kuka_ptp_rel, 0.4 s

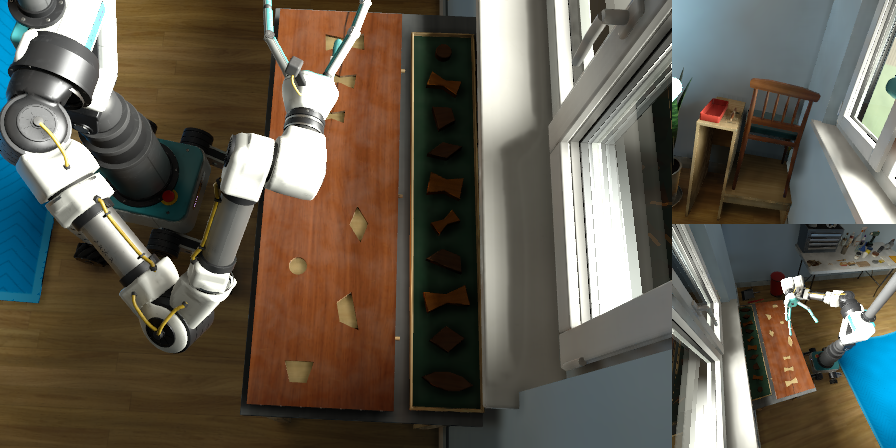R joints 68 38 -26 123 119 -57 87, 501 72 438, -9 99 -7, 96 7 -27, 175, tips 0 -96 200, 83 48 200, -83 48 200. Torso joints 224. Base. Camera 660 -573 1377, -6 30 -95, 98 22 0

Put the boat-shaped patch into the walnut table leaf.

PTP_REL {A1 -0.09, A2 0.36, A3 -1.06, A4 -0.80, A5 -3.80, A6 1.56, A7 -0.62}
